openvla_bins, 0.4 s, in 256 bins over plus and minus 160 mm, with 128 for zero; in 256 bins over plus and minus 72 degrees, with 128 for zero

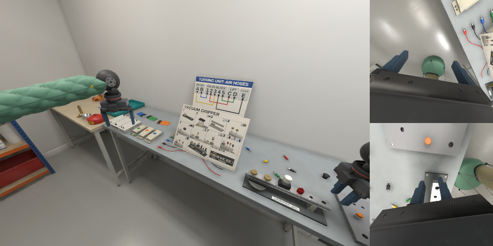R 578 273 457, -1 87 49, -22 48 -85, 32. L -328 -1 632, 0 87 49, 99 -8 14, 110. Base. Camera 571, 0 -87 -50

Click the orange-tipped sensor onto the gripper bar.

175 154 122 128 128 128 75 128 128 128 128 128 128 255 128 128 128
